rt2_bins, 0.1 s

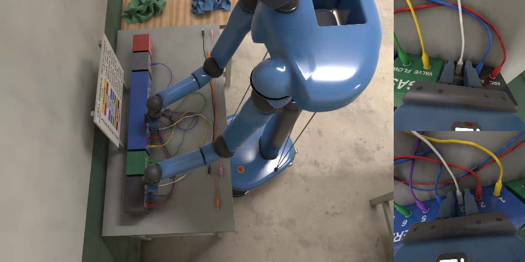R 562 77 902, 21 11 -97, 0 99 11, 26. L 563 369 901, 20 -1 -98, 1 100 0, 27. Base. Camera 276 700 2343, 4 -38 -92, -100 4 -6

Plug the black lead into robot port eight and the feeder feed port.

0 126 128 133 128 128 128 183 127 128 131 128 128 128 183 128 128 128
